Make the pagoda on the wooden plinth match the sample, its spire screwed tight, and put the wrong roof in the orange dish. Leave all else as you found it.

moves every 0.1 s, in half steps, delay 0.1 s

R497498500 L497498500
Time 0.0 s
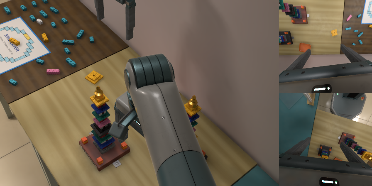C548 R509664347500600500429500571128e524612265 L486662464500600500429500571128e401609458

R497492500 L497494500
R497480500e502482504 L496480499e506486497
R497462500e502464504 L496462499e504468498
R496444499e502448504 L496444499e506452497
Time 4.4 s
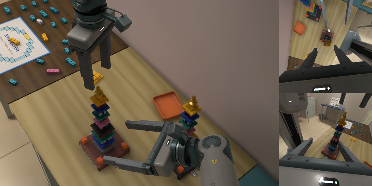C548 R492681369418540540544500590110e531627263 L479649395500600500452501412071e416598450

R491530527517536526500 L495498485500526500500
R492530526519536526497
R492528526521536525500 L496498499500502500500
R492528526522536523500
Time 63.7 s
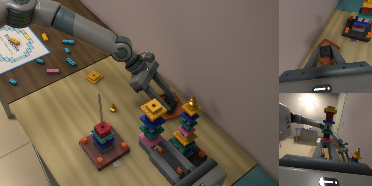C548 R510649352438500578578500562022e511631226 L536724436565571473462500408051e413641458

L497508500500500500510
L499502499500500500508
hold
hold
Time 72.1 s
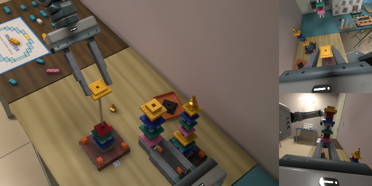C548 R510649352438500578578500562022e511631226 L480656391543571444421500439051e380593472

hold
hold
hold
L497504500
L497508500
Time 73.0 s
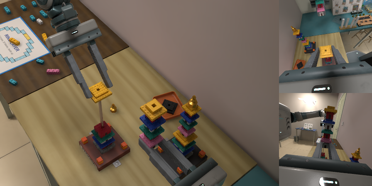C548 R510649352438500578578500562022e511631226 L481658391543571444421500439051e380594472

L496510499
L497510500
L497506500
hold
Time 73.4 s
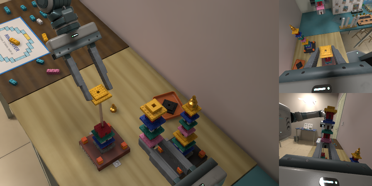C548 R510649352438500578578500562022e511631226 L480660391543571444421500439051e380595473

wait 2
L497502500
L497508500
L497520500
L497532500
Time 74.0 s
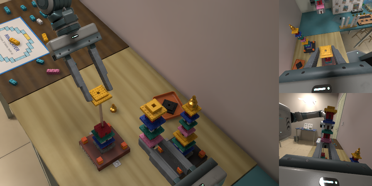C548 R510649352438500578578500562022e511631226 L481661391543571444421500439051e381596473

L497550500
L497564500
L496574499
L496582499e521536501
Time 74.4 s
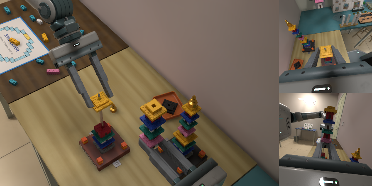C548 R510649352438500578578500562022e511631226 L481669391543571444421500439051e382600473

L496586502e521538501
L497586500
L497580500
L497572500
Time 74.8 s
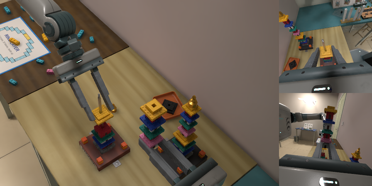C548 R510649352438500578578500562022e511631226 L481684391543571444421500439051e386606474

L494556500
L496542499
L497524500
L497512500501500501523
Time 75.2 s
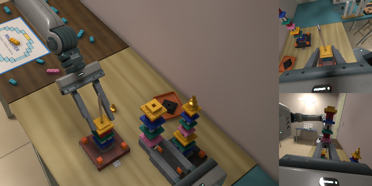C548 R510649352438500578578500562022e511631226 L481695391544570444421500439051e388612474

hold
L497500500
hold
hold
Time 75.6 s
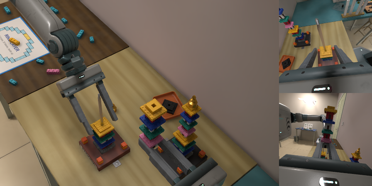C548 R510649352438500578578500562022e511631226 L481697391543571444421500439074e389612473

hold
L489496509
L481494521
R493498505 L465492541
R488498510 L454492558
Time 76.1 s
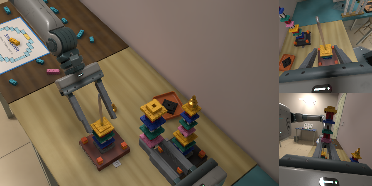C548 R510649352438500578578500562022e511631226 L479696393543571445421500439074e387613474

R482498519 L452496575
R476498526 L459500582503500503497
R467498538 L479510579510500507497e464508513
R462498547 L498520569517500513500e507482495
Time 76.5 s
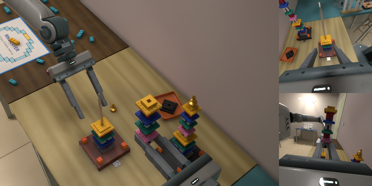C548 R507649356438500578578500562022e512631227 L472696406543572445421500438071e374617480

R453500557 L515528557526500519500
R447500566 L523532549532500524496
R438500576e537496554 L526532546535498527500
R432500582e541494565 L527532544536498528500
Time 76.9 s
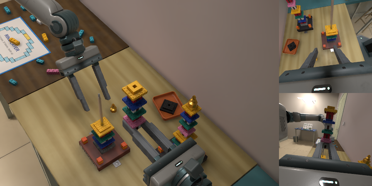C548 R500649366438500578578500562022e516631232 L474701416534584457421500439067e378612478

R428500586e542494572 L524530544536498528500
R430502585 L524528544536498528496
R435504579 L524528544536498528500
R439508572 L526526543538498527500
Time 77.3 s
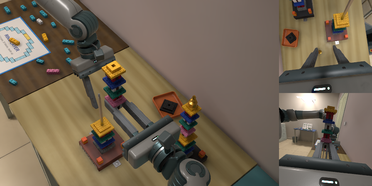C548 R488650381438500578578500562022e523630244 L479707424518595476422499438063e394604469

R449510561 L521522539535498524500
R454512553 L518516533529498522497
R465510541 L512512525522498515500
R470512532 L509508517515498511500
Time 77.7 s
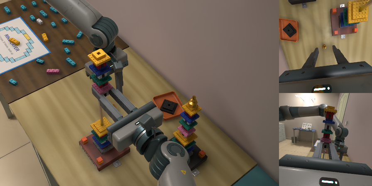C548 R479652391438500578578500562022e528633255 L483711430504600495422500437060e409601458

R480512522 L503504508509500505500
R485512513
R492508506
R496506502 L497498500
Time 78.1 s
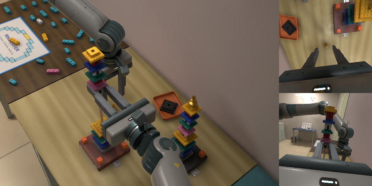C548 R476654395438500578578500562022e530635260 L484712432500600500423500437060e414602454

hold
hold
hold
R497500500
R499502501
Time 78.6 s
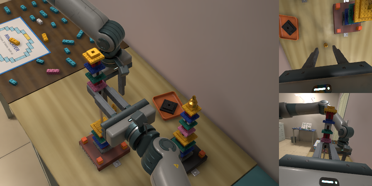C548 R476655395438500578578500562022e530636261 L484712432500600500423500437060e414602454

R499508501e503498508
R499512501
R497518500
R497520500
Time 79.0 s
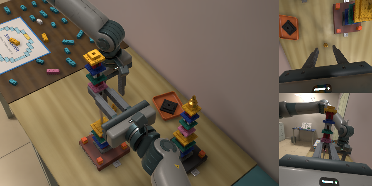C548 R477657396438500578578500562022e530636261 L484712432500600500423500437060e414602454

R499524499
R499526499
R497532500
R497538500
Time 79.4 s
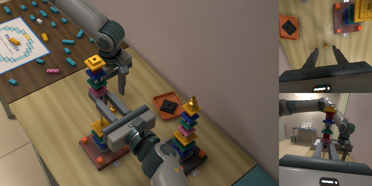C548 R477662395438500578578500562022e530638262 L484712432500600500423500437060e414602454

R497544500
R497546500
R497550500
R497550500
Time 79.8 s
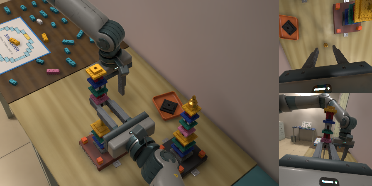C548 R477669396438500578578500562022e530642263 L484712432500600500423500437060e414602454

R496552499e501522514
R494550500e499526516
R494552500e499526516
R496552499 L497500500500500500497
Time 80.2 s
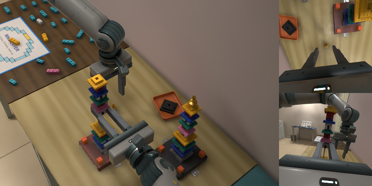C548 R477679396438500578578500562022e529647264 L484712432500600500423500437060e414602454

R496550499 L497506500
R496548499 L497514500500500500494
R494542500 L497528500e513520495
R494536500 L494542500500500500493
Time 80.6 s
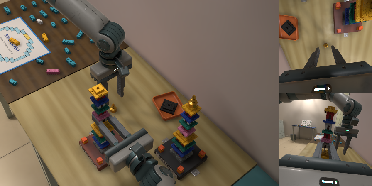C548 R477688396438500578578500562022e529652266 L484714432500600500423500437051e414602454

R496526499 L494556500
R496518499 L494560500
R496510499 L496552502
R496504499500500500510 L497540500
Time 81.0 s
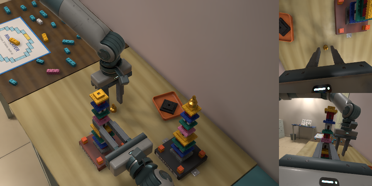C548 R477692396438500578578500562022e528655267 L484723432500600500423500437044e416608454

R496500499500500500506 L497526500
L496516499
R497500500 L497506500
R497500500500500500535
